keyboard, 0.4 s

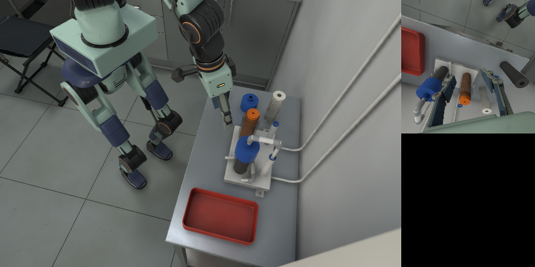R 73 558 429, 23 97 -2, -32 9 94, 72. Base. Camera 709, 2 84 54, 100 -2 0

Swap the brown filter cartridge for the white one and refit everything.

> a4 f53 s62 i5 e18 l5
